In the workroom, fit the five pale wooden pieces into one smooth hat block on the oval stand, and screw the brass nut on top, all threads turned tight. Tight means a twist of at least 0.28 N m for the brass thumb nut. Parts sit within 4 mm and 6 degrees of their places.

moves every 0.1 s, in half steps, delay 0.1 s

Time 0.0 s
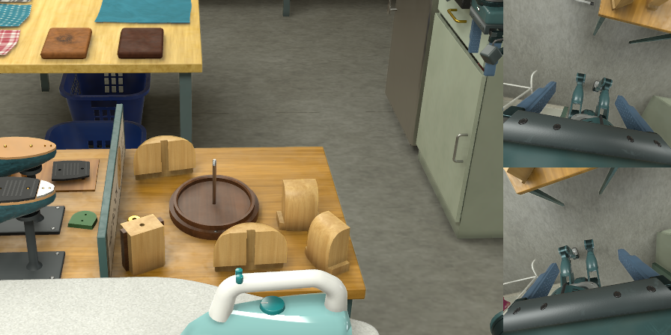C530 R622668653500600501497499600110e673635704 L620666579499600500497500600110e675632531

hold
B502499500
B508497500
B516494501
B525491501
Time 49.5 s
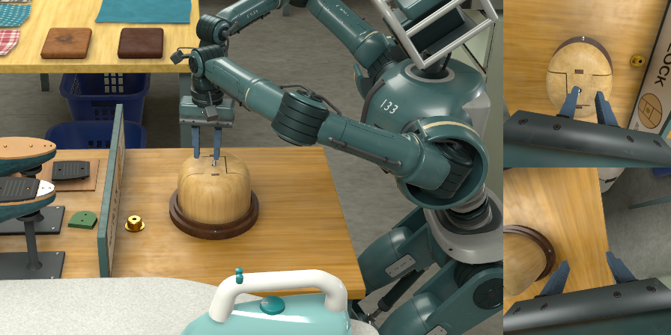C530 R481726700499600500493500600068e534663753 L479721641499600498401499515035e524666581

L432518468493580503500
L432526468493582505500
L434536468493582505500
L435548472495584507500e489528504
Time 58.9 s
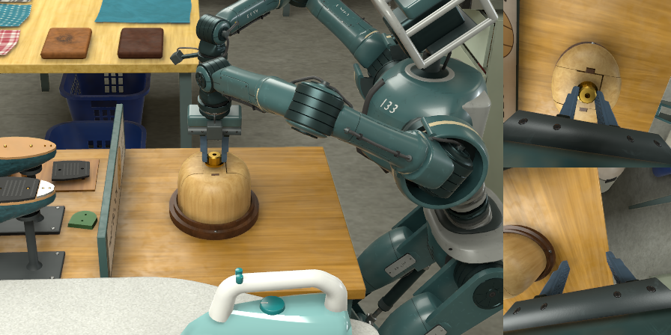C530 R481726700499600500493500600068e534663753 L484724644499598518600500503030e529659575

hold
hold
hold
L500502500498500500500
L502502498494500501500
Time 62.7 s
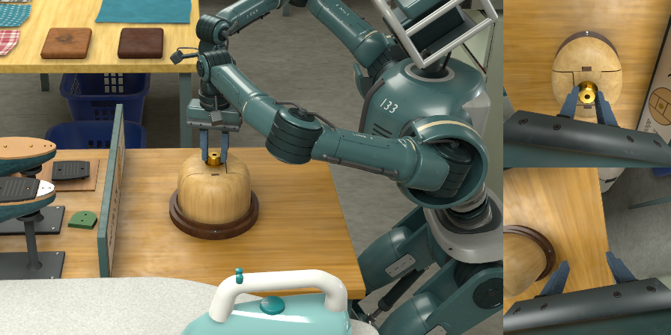C530 R481726700499600500493500600068e534662753 L484724644499600501404499527030e521674578

L500500498500610500500
L500500498500610500500
L500500498500610502500
L500500498500610502500
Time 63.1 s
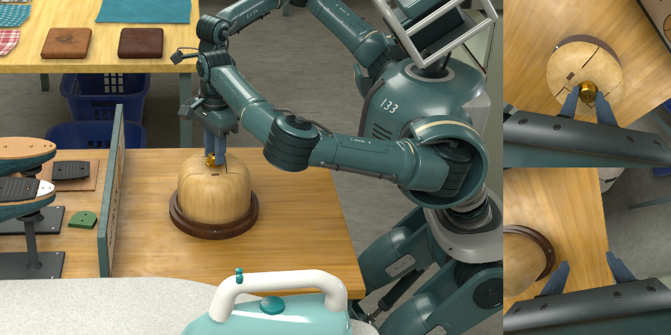C530 R481726700499600500493500600068e534663753 L484724644500600501453499588030e520677578

L500500498500610500500e498506502
L500500500500610500500
L500500500500608502500
L500500500500598500500
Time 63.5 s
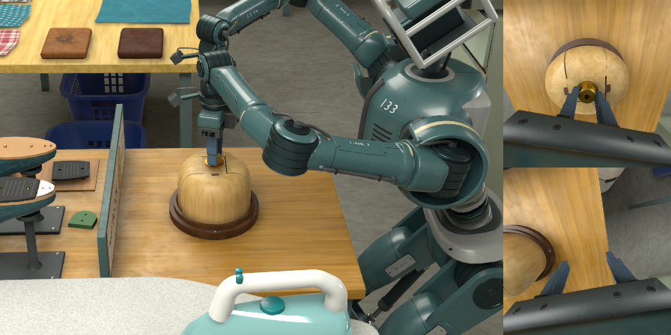C530 R481726700499600500493500600068e534663753 L485724644500600501522499598030e520679578

L500500500500584500500
L500500500500564500500
L500500500500542500511
L500500500500522500500
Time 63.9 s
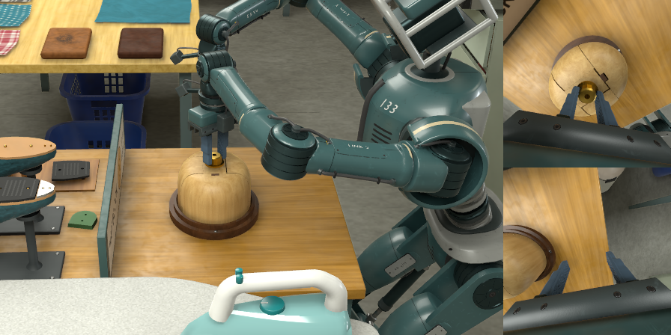C530 R481726700499600500493500600068e534663753 L484724644500600501576500565031e519681578

hold
hold
hold
hold
L500500500500454500500
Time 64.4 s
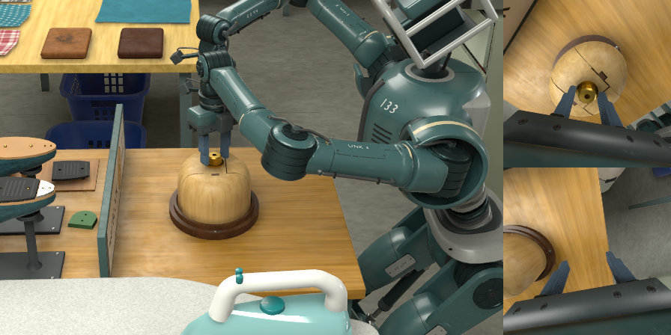C530 R481726700499600500493500600068e534663753 L484724644500600501580500560041e519682578

L500500500500406500500
L500500500500388500500e504482499
L500500500500386500500
L500498500500386500500
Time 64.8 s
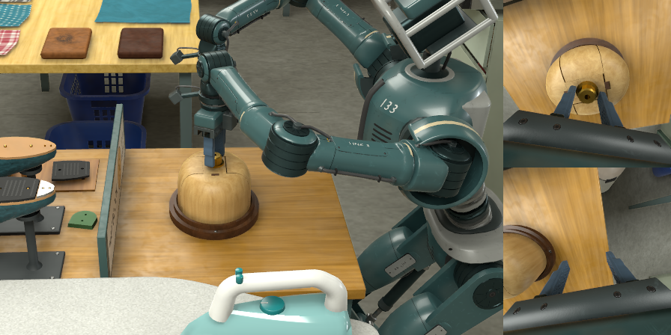C530 R481726700499600500493500600068e534663753 L484724644499600500528500596041e520680578

L500500500500386500500
L500500500500386500500
L500500500500386500500
L500500500502388500500
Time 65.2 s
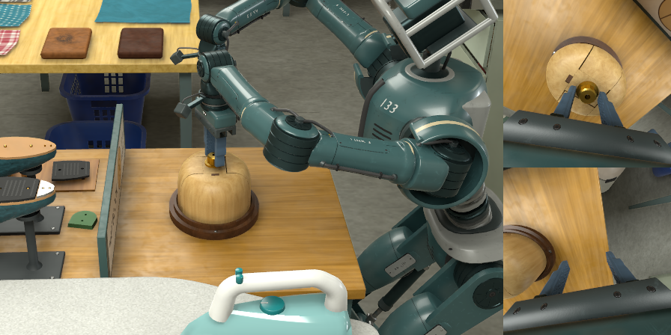C530 R481726700499600500493500600068e534663753 L484724644499600500447500585041e520677578

L500498500502388500500
L500500500500388500500e506480501
L500500500500386500500
L500500500500386500500
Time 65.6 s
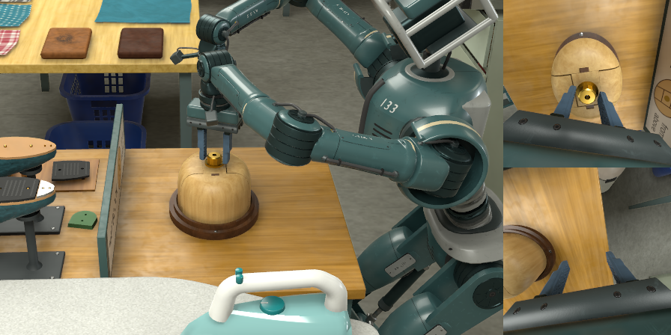C530 R481726700499600500493500600068e534662753 L484724644499600500402499519041e521674578

L500500500500386498500
L500500500502388500500
L500498500500386500500
L500500500500386500500e507480505
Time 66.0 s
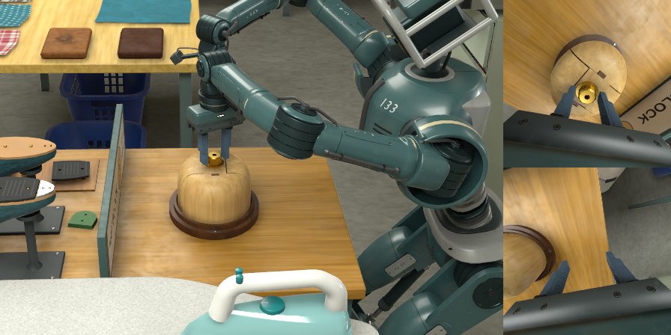C530 R481726700499600500493500600068e534662753 L484724644499600500420500440041e522671578

L500500500500386500500
L502500500500388500500
L500498500500388500500
L500500500500386500500e511474506
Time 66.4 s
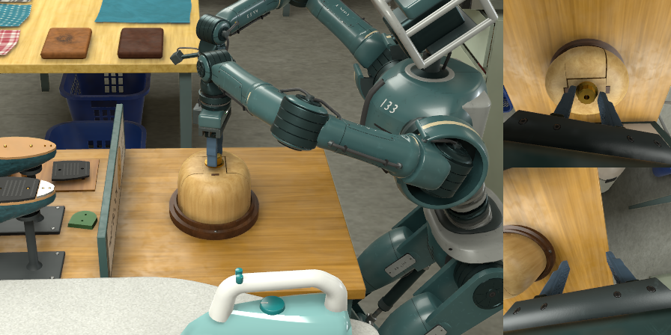C530 R481726700499600500493500600068e534663753 L485724644499600500491500400041e524668579

L500500500500386500500
L500500500500388500500
L500498500500388500500
L500500500500386500500
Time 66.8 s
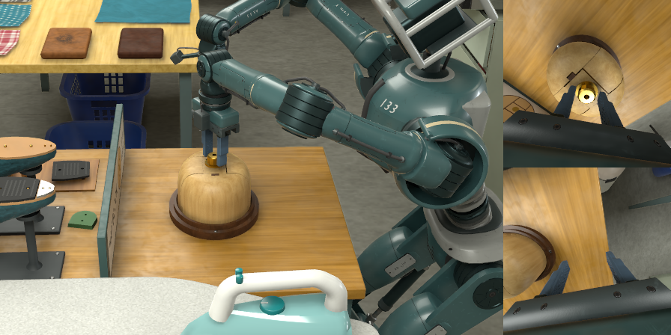C530 R481726700499600500493500600068e534663753 L484724644499600500568501427041e526663581

L500500500500386500500
L500500500500386500500
L500498500500394500500
L500500500500432500500
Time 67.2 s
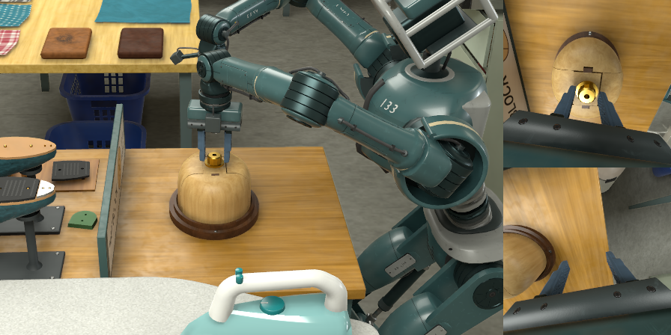C530 R481726700499600500493500600068e534663753 L484724644499600500600501501041e528658583

hold
L500500500
L500500500500500500460
hold
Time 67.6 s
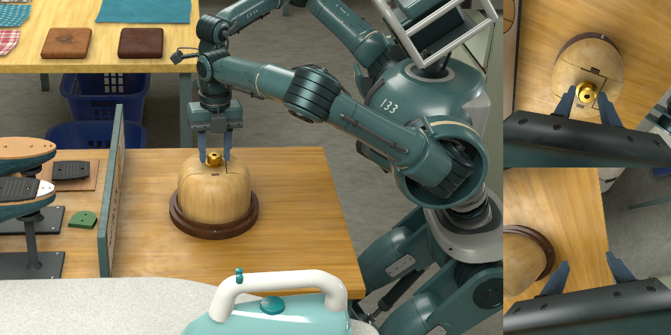C530 R481726700499600500493500600068e534663753 L484724644499600500598501521041e529656584

L500500500
hold
hold
hold
L502500500500548500500e499504496
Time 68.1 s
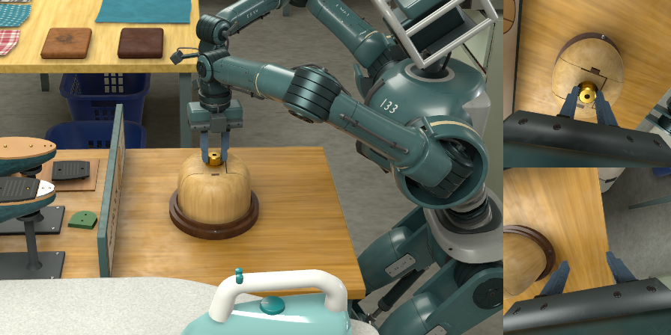C530 R481726700499600500493500600068e534663753 L484724644499600500598501522030e529656584

L502500500500594500500
L502500500500612500500
L502500500500614500500
L502500500500616500500
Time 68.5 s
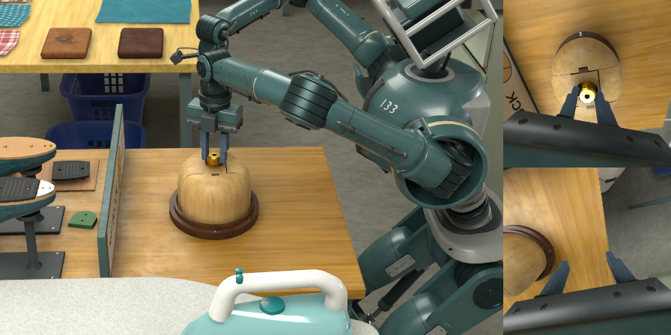C530 R481726700499600500493500600068e534663753 L484724644499600500591501459030e527659583

L502500500500614500500
L502500500500614500500
L502500500500614498500
L502500500500614498500
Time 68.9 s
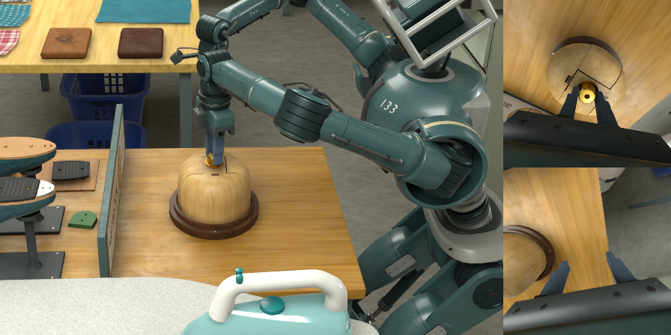C530 R481726700499600500493500600068e534663753 L484724644499600500540501408030e525664580

L502500500500616500500e495514495
L502500498500614500500
L502500498500616500500
L502500498500614500500
